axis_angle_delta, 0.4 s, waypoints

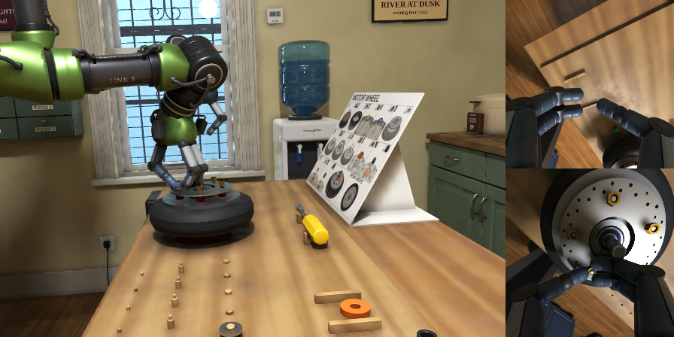R 403 -23 108, 0 0 -100, 82 -57 0, 2, tips 0 -10 130, 12 9 131, -12 9 130. L 445 361 169, 0 0 -100, 87 -49 0, 16, tips 0 17 129, 12 -16 131, -12 -15 131. Base. Camera 486 -800 284, 7 98 -18, 100 -8 -4

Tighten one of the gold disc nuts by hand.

right position: 0.0 0.0 -0.3; rotation: 0.00 0.00 -1.00 6.8; gripper: 0.0; thumb: 0.0 0.6 -0.3; index: 0.0 -0.4 -0.2; middle: 0.0 -0.4 -0.2
left position: 0.0 0.0 0.0; gripper: 1.6; thumb: 0.0 0.0 0.0; index: 0.0 0.0 0.0; middle: 0.0 0.0 0.0
base: 0.0 0.0 0.0
